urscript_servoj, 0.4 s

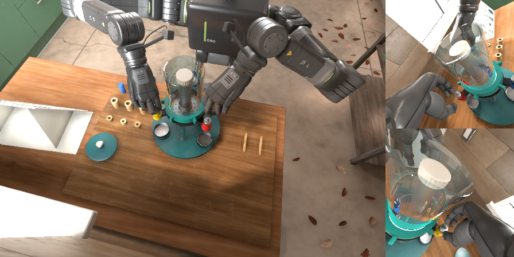R joints 130 52 -96 110 95 -68 30, 505 -160 213, 0 0 -100, 86 51 0, 15, tips 15 31 125, 24 62 126, 6 61 125, -10 41 65, -21 39 59. L joints 108 28 -61 103 82 -90 32, 490 31 246, 3 3 -100, -74 67 0, 20, tips 15 -30 124, 24 -65 125, 6 -65 126, -10 -39 65, -21 -39 59. Torso joints 169. Base. Camera 828 25 755, -44 -8 -89, -21 98 1
servoj([2.2766, 0.9082, -1.6673, 1.9170, 1.6629, -1.1874, 0.5320]) # right
rq_move(215) # right
set_thumb([0.015, 0.031, 0.125]) # right
set_index([0.024, 0.062, 0.126]) # right
set_middle([0.006, 0.061, 0.125]) # right
set_ring([-0.010, 0.041, 0.065]) # right
set_little([-0.021, 0.039, 0.059]) # right
servoj([1.8895, 0.4960, -1.0661, 1.8034, 1.4342, -1.5687, 0.5551]) # left
rq_move(201) # left
set_thumb([0.015, -0.030, 0.124]) # left
set_index([0.024, -0.065, 0.125]) # left
set_middle([0.006, -0.065, 0.126]) # left
set_ring([-0.010, -0.039, 0.065]) # left
set_little([-0.021, -0.039, 0.059]) # left
set_torso([0.169])
set_base([0.000, 0.000, 0.0000])

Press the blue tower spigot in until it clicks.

servoj([2.2734, 0.9074, -1.6686, 1.9145, 1.6631, -1.1855, 0.5301]) # right
rq_move(218) # right
set_thumb([0.015, 0.033, 0.125]) # right
set_index([0.024, 0.061, 0.126]) # right
set_ring([-0.010, 0.040, 0.066]) # right
set_little([-0.021, 0.039, 0.060]) # right
servoj([1.8248, 0.5938, -0.9465, 2.0477, 1.6798, -1.5223, 0.2012]) # left
set_thumb([0.015, -0.029, 0.125]) # left
set_middle([0.006, -0.064, 0.125]) # left
set_little([-0.022, -0.039, 0.059]) # left
set_base([0.000, 0.000, -0.0002])
